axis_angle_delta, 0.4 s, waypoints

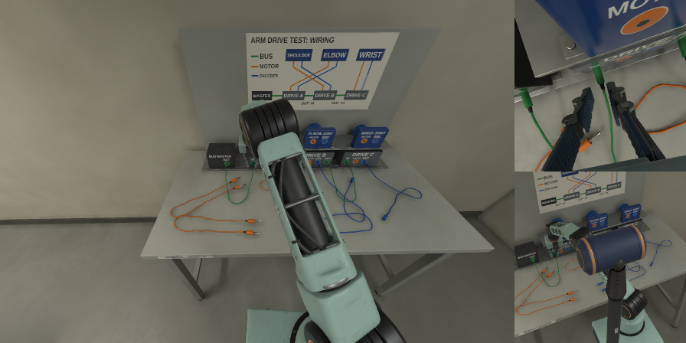R 700 196 81, 30 0 -95, 0 -100 0, 25. Base. Camera 4 138 663, 74 3 -67, 4 -100 0

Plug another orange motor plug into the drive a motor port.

position: -6.4 3.7 2.7; rotation: 0.00 0.06 -1.00 36.0
base: 0.0 0.0 0.0
